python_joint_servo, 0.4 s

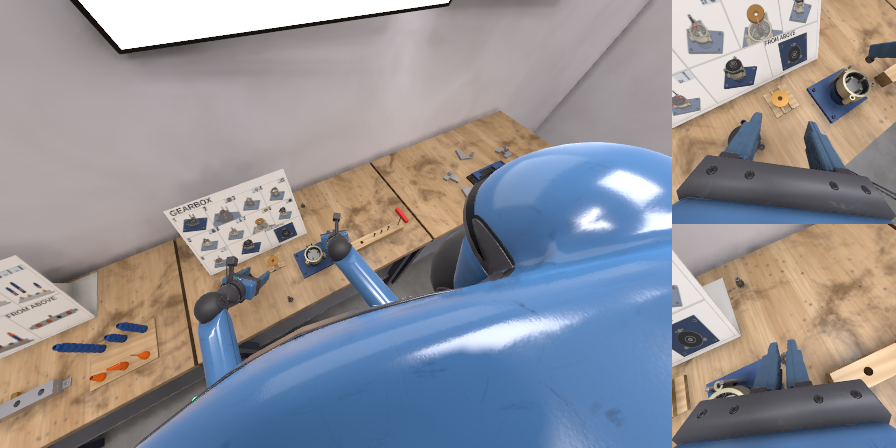R joints -10 -16 109 -21 -56 -148, 472 -213 89, 64 -19 -75, -28 -96 0, 12. L joints -6 -18 120 23 -69 144, 430 94 136, 49 -42 -77, -65 -76 0, 60. Torso joints 831. Base. Camera 90 -31 881, 45 -24 -86, -47 -88 0
right.servo_j([-0.177, -0.284, 1.907, -0.363, -0.981, -2.584])
right.gripper.move(0.012)
left.servo_j([-0.112, -0.311, 2.086, 0.404, -1.199, 2.505])
left.gripper.move(0.060)
torso.move(0.831)
base.move(0.000, 0.000, 0.000)

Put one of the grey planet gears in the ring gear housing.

right.servo_j([-0.451, -0.270, 2.029, -0.450, -1.185, -2.434])
right.gripper.move(0.000)
